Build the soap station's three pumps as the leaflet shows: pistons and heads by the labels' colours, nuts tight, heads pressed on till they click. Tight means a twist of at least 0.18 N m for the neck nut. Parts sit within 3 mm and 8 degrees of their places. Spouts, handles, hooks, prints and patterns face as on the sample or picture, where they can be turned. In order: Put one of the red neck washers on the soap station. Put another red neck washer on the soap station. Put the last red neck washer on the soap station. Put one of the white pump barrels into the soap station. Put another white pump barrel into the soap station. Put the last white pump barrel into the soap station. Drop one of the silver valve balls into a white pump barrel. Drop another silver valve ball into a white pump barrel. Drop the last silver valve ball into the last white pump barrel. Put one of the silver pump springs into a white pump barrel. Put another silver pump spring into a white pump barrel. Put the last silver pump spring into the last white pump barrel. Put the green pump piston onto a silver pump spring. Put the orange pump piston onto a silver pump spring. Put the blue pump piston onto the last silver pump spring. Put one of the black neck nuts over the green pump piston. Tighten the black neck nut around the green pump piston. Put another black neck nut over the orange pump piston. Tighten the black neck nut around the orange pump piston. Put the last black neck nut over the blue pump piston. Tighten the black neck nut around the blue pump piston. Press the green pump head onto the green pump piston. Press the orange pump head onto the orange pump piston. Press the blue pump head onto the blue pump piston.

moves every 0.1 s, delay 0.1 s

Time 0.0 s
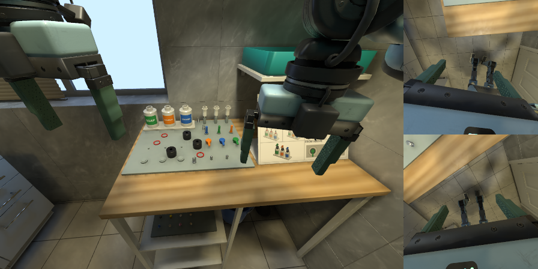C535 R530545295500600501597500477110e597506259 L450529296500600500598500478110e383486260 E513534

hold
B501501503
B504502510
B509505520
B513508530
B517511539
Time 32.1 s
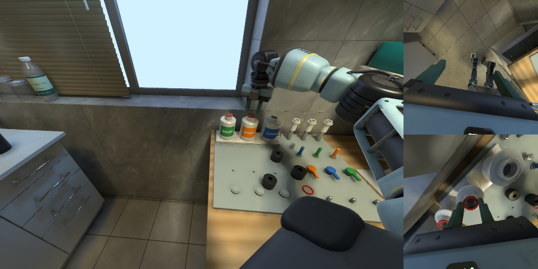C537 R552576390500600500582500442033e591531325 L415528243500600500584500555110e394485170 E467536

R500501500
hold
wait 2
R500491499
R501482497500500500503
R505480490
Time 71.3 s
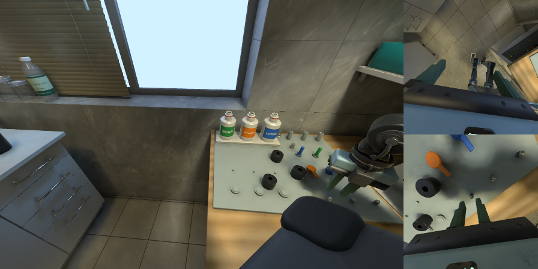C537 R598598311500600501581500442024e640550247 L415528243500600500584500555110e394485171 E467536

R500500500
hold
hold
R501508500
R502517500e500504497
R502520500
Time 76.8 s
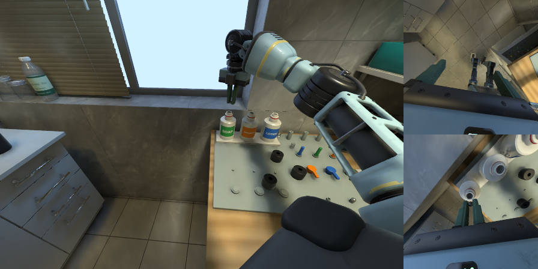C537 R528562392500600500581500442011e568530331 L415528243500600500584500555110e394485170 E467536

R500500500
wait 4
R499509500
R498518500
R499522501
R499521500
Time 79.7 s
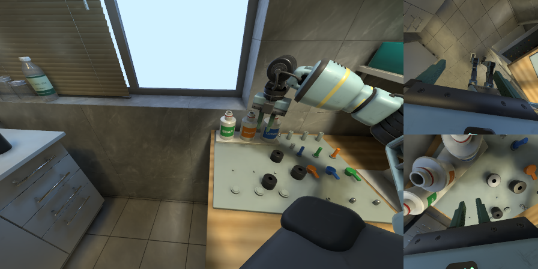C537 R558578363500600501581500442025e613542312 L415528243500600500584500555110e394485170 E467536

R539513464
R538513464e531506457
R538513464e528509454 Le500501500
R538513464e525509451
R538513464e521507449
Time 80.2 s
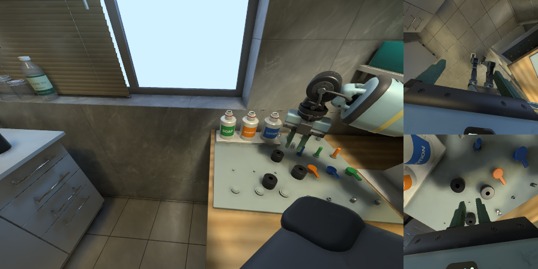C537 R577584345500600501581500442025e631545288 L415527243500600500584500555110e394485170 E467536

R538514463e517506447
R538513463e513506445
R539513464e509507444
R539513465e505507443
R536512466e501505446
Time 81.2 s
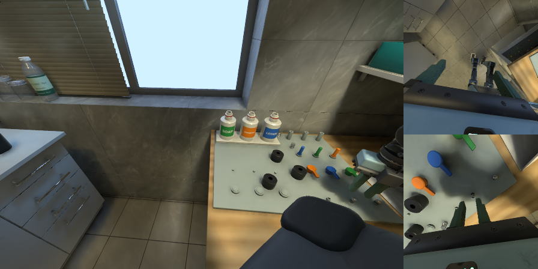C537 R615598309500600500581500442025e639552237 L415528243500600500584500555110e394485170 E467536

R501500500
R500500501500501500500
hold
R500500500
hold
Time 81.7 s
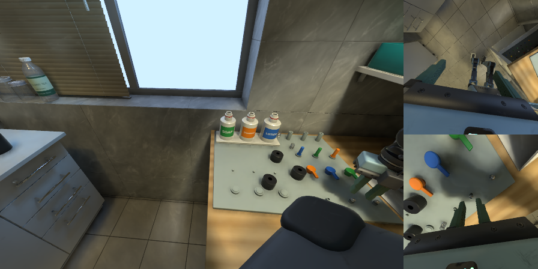C537 R615598309500600500581500441025e639552236 L415528243500600500584500555110e394485170 E467536

hold
R501508500
R502517501500499500500
R502519501e500505498
R501517500e499506499
R500512500
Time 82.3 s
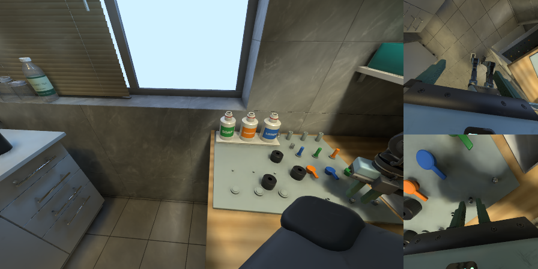C537 R616605309500600500582500442025e639553236 L415528244500600500584500555110e394485170 E467536

R500506500
R500502500
hold
hold
hold
R499500500500500500497
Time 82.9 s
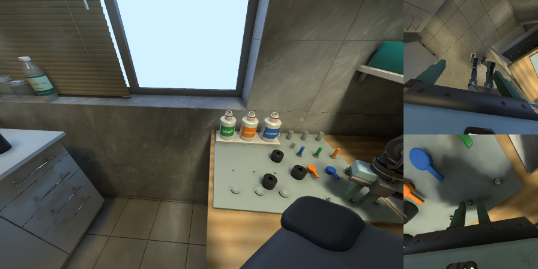C537 R616607309500600500582500442025e639553236 L415528243500600500584500555110e394485170 E467536

hold
R500500500500500500497
R500500500500500500497
hold
R500500500500500500497
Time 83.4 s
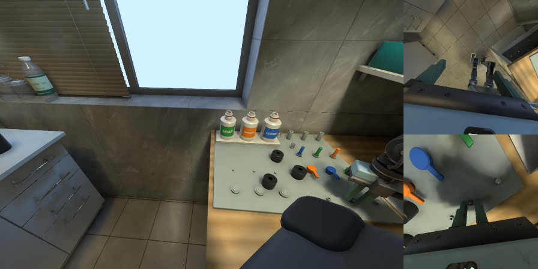C537 R616607309500600500582500442019e639553236 L415528243500600500584500555110e394485170 E467536

hold
R500500500500500500497
hold
R500500500500500500497
hold
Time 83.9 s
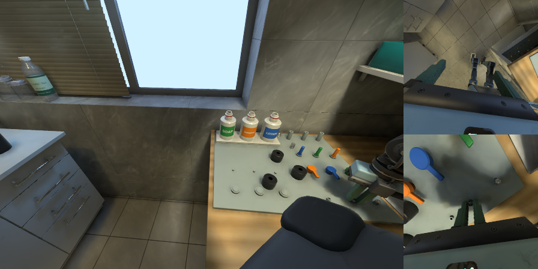C537 R616607309500600500582500442011e639553236 L415528243500600500584500555110e394485170 E467536

hold
R500494500500500500497
R499484501
R494476507e502498510
R487471517e503497525 Le499500500
R481472526e504485537
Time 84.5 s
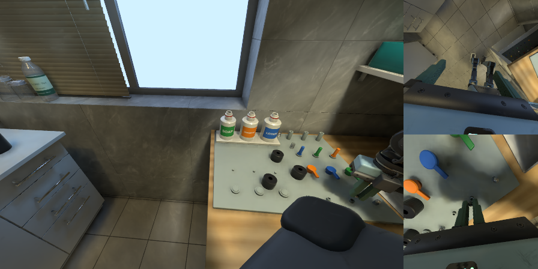C537 R615602310500600500582500442011e639552238 L415528243500600500584500555110e394485170 E467536

R475479532e503478543
R471484536e499485550
R469484539e495493554
R468483540e491496555
R468483540e487497554
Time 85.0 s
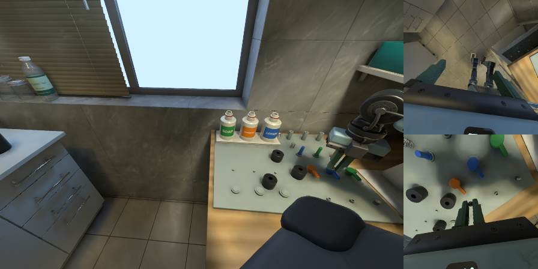C537 R603589326500600500582500442011e639545262 L415528243500600500584500555110e394485171 E467536

R468483540e483498553
R468483540
R469483540
R468482541
R468482541
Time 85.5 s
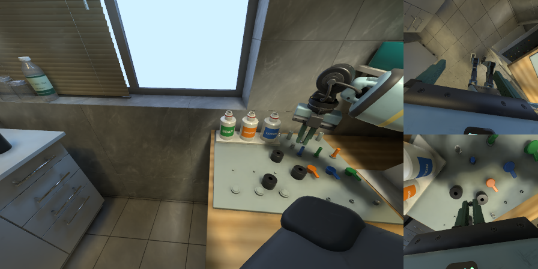C537 R584579350500600500582500442011e629543291 L415528243500600500584500555110e394485170 E467536

R468483540
R468483540e463492539 Le499500500
R469483540e460489536
R468482541e457488532
R469483540
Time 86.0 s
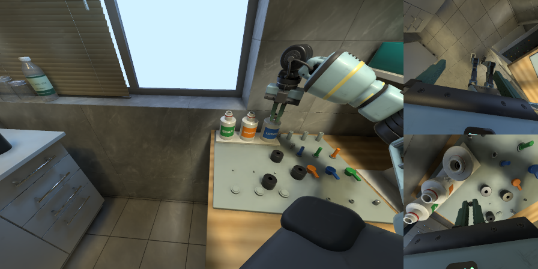C537 R566569372500600499581500442011e609540314 L415528243500600500584500555110e393485171 E467536

R473484535
R479488527
R486493518
R493497510
R498498505
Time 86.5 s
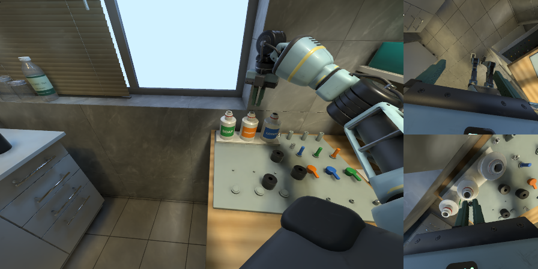C537 R553562389500600499582500442011e588535326 L415528243500600500584500555110e394485171 E467536

R500499502
hold
hold
hold
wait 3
R500509501
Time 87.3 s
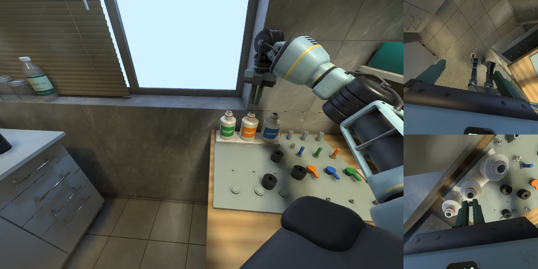C537 R552562390500600500582500442011e587534327 L415528243500600500584500555110e393485171 E467536

R500519501
R501523501
R501521500
R500514500
R500507500500500500511
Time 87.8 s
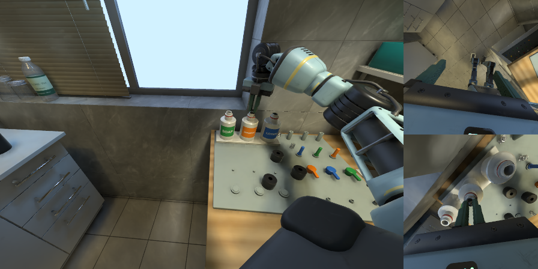C537 R552571390500600500582500442011e589538326 L415528243500600500584500555110e393485171 E467536

hold
hold
hold
hold
hold
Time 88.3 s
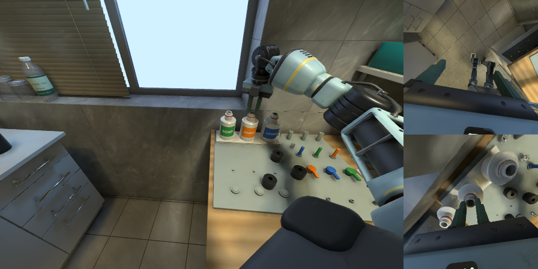C537 R552572390500600500582500442022e589539326 L415528243500600500584500555110e393485171 E467536

R501492498
R505486495500500500503
R513491487501501500500
R523502477501502499500
R531509470501503499500
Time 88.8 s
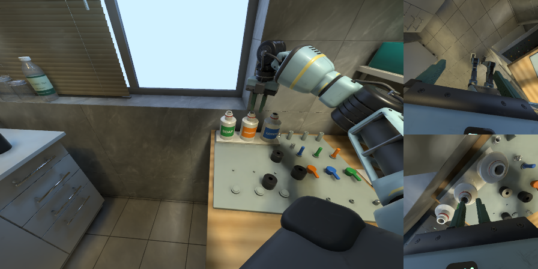C537 R556569386500600501581500441025e593538325 L415528243500600500584500555110e394485171 E467536

R534512465500503499500
R535513463500503500500
R536514463500504500500
R536514464501504499500
R536513464501503499500
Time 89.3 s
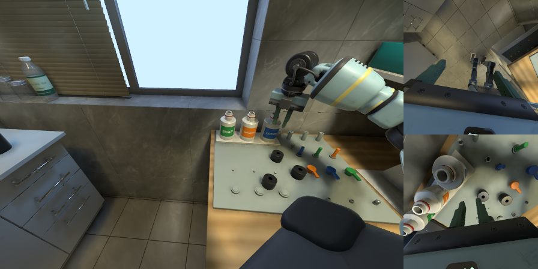C537 R575576367502600503577500436025e616542309 L415528243500600500584500555110e393485171 E467536

R536513464500503499500
R536513463500503499500e528503457
R535513464500503499500e525505455
R536513464501503500500e522506452
R536514464501504500500
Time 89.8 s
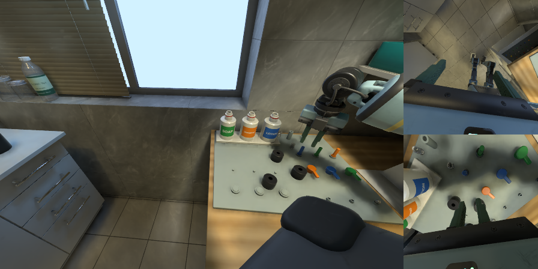C537 R595583347504600504573500432025e633544285 L415528243500600500584500555110e393486171 E467536

R536514463500504499500
R536513464500503499500
R536513464500503499500e507503450
R536513464501503499500e503505450
R536513465501503499500e500506451
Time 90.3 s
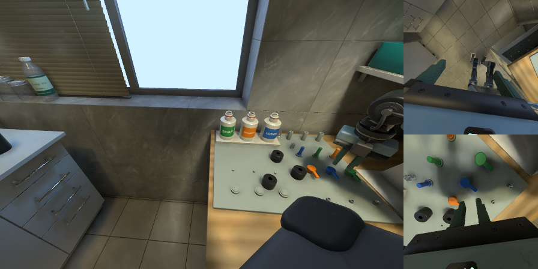C537 R614591327506600505568500427025e640545257 L415528243500600500584500555110e393485171 E467536

R535513465501504499500e497505452
R533512467501504499500e495504454
R527510472500502499500e494503464
R519507480500501499500e494503477
R511504489500501499500 Le502501499
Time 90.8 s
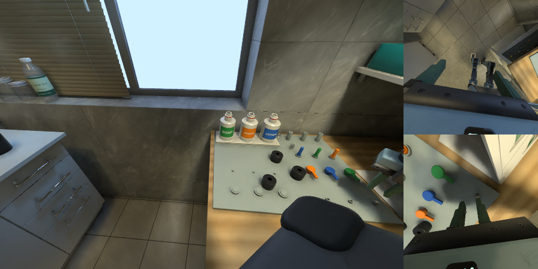C537 R630598311507599507565501424025e638549232 L415529244500600500584500555110e393486171 E467536

R505501495
R502501498
hold
hold
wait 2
R500508501
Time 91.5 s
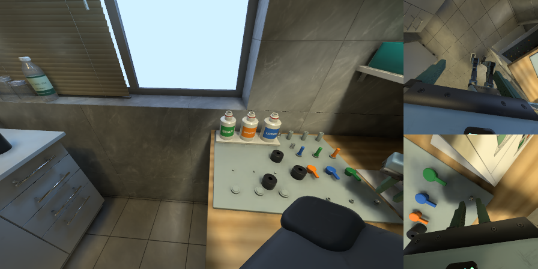C537 R634598308508599507564500423025e637548228 L415528243500600500584500555110e394485170 E467536

R500517501500501500500e500506499
R501520500e499510501
R500518500
R500512500
R500506500
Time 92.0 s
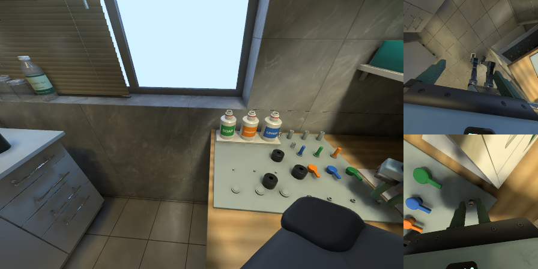C537 R634604308508599507563500423025e637550227 L415527243500600500584500555110e394485170 E467536

hold
hold
hold
R500500500500500500497
hold
hold
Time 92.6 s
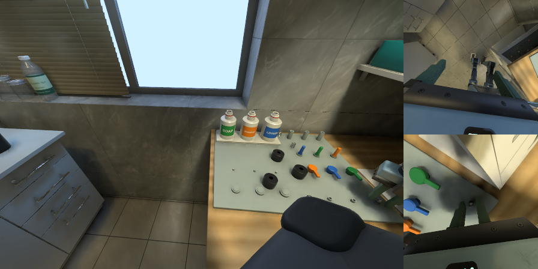C537 R634606308508599507563500423022e637550227 L415527243500600500584500555110e394485170 E467536

R500500499500500500497
hold
R500500500500500500497
hold
R500500500500500500497
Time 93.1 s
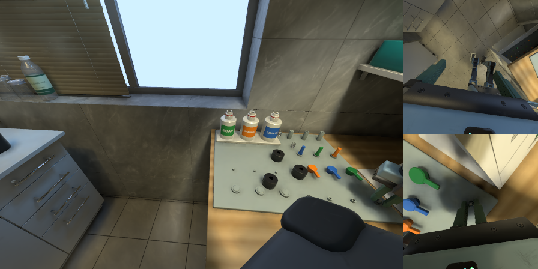C537 R634606308508599507563500423016e637550227 L415527243500600500584500555110e394485170 E467536

hold
R500500500500500500497
hold
R500500500500500500497
R500494500
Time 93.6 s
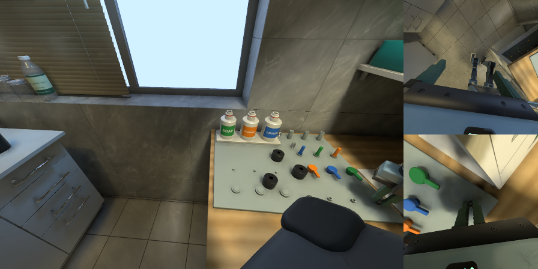C537 R634606307508599507563500423011e637550227 L415527243500600500584500555110e394485170 E467536

R499485501
R495476507500499500500
R489471516500498500500e505494519
R483472525499498500500e507495530
R478479532500497500500e506494540
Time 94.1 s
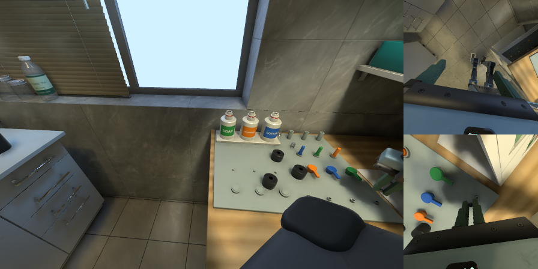C537 R631595312508599507565500424011e638548231 L415527243500600500584500555110e394485170 E467536

R475484536500497500500e505494542
R473483538500497500500e502496549
R472482540500496500500e499497552
R471483541500496500500
R472483541500496500500
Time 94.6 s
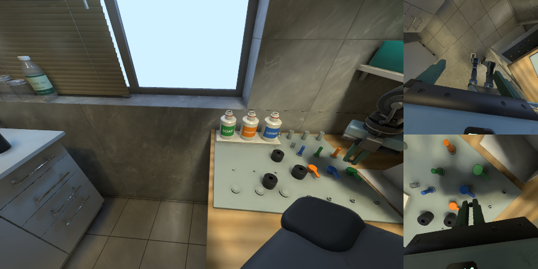C537 R616585333508599507569500428011e640545256 L415527243500600500584500555110e394485170 E467536

R472483541500496500500
R471483541501496500500e485500550
R472483540501496500500e482503548
R472482541500496500500
R472482540500496500500
